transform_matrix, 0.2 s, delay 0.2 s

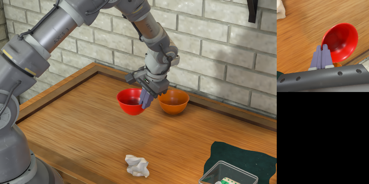R 547 -62 130, 6 32 -95, 21 92 33, 4. Camera -476 -760 898, 70 50 -51, 57 -82 -2
matrix: -0.976 0.209 0.056 0.547 0.216 0.922 0.321 -0.062 0.015 0.325 -0.945 0.130; gripper: 0.004

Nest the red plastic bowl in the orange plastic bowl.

matrix: -0.849 0.499 0.175 0.655 0.529 0.803 0.274 -0.086 -0.003 0.325 -0.946 0.133; gripper: 0.000
